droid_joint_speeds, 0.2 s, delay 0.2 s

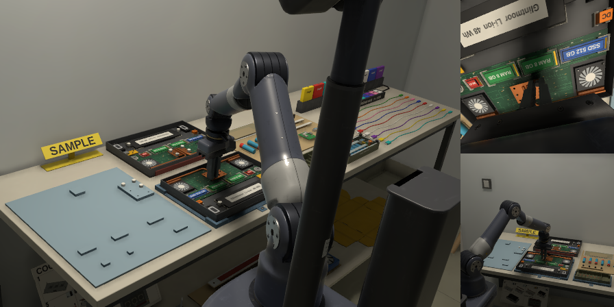R joints 28 56 63 0 60 -28, 560 -263 42, 1 0 -100, -1 100 0, 10. Torso joints 491. Base. Camera -409 768 809, 59 -67 -44, -71 -70 10

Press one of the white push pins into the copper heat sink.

[-0.01, 0.00, 0.00, 0.00, 0.01, 0.01, 0.77, 0.002, 0.000, 0.000, 0.00]
